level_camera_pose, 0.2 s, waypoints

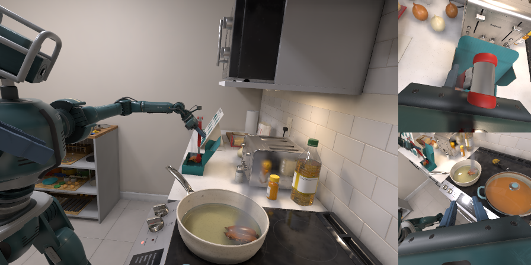R -211 100 259, 54 62 57, 72 -1 -69, 36. L 44 293 1134, 70 71 -3, -4 0 -100, 28. Base. Camera 470, 1 24 97, 100 -6 0
R447525315554562557572499431036 L511573534570571497496500400028 B500500500

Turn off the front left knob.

L511576534570571497496500400023
